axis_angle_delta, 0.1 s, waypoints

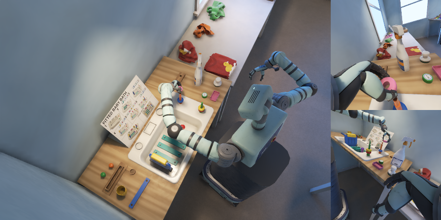R 267 -428 209, -21 38 -90, 87 50 0, 56, tips 13 5 105, 18 73 105, 4 73 106. L 607 10 250, -33 -33 -88, -71 71 0, 34, tips 13 -15 105, 17 -61 106, 3 -64 106. Base. Camera -5 644 1597, 37 -29 -88, -72 -69 -8

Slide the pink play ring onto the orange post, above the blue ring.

right position: 0.0 0.0 0.0; rotation: 0.94 0.34 0.05 0.7; gripper: 5.6; thumb: 0.0 -0.1 0.0; index: 0.0 0.0 0.0
left position: 0.0 0.1 0.0; gripper: 1.9; thumb: 0.0 -1.0 -0.1; index: 0.0 0.4 -0.1; middle: 0.1 0.6 -0.1
base: 0.0 0.0 0.0
